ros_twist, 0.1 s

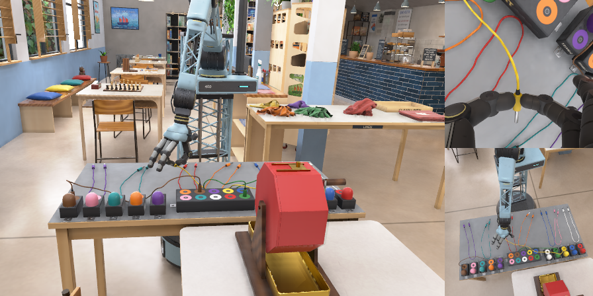R 640 -318 99, 14 -18 -97, 45 -86 22, 6, tips 0 -17 158, 30 96 176, 0 12 160, -30 96 176. Base. Camera 1984 -549 614, -91 29 -31, 30 95 4

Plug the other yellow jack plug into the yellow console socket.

twist: {linear: {x: 0.017, y: 0.087, z: 0.054}, angular: {x: 0.18, y: -0.52, z: -0.29}}
gripper: {position: 0.000}
thumb: {thumb_x: 0.000, thumb_y: 0.000, thumb_z: 0.000}
index: {index_x: 0.000, index_y: 0.000, index_z: 0.000}
middle: {middle_x: 0.000, middle_y: 0.000, middle_z: 0.000}
ring: {ring_x: 0.000, ring_y: 0.000, ring_z: 0.000}
cmd_vel: {linear: {x: 0.000, y: 0.000}, angular: {z: 0.00}}
